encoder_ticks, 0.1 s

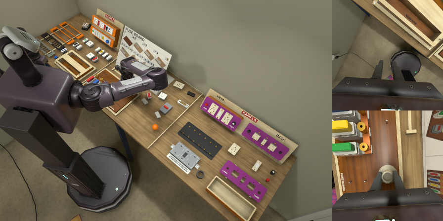R joints 88 59 -113 112 -52 -8 79, 440 -197 57, 13 23 -97, 87 -50 0, 29. L joints 109 69 -121 111 -75 1 -51, 420 344 131, 0 0 -100, 0 -100 0, 24. Torso joints 808. Base. Camera -430 -647 1270, 52 10 -85, 20 -98 0
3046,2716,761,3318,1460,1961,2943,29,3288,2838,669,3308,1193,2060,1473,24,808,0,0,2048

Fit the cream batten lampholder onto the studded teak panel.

3031,2708,757,3306,1474,1952,2935,0,3288,2836,669,3305,1193,2061,1473,24,808,0,0,2048
